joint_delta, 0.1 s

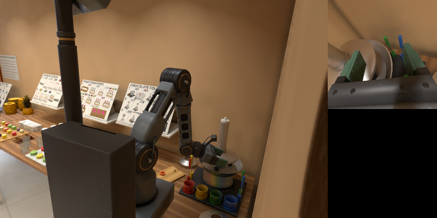R joints 17 31 137 -131 63 -2, 427 -246 235, 44 -84 -31, -90 -42 -13, 72. Torso joints 580. Base. Camera -481 -359 727, 86 42 -28, 44 -90 4

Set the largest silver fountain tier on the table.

R428502446550466410500 B500500500
